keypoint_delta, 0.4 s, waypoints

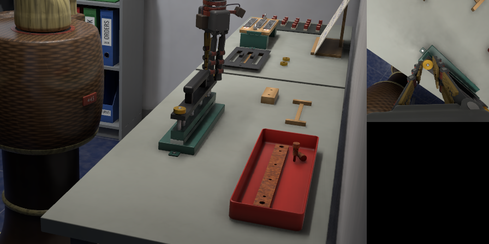R 97 457 1565, 1 100 0, 46 0 -89, 27. Base. Camera 574, 2 36 93, 100 -5 0

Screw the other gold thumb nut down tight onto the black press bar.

R500499501473500489526499507 B500500500
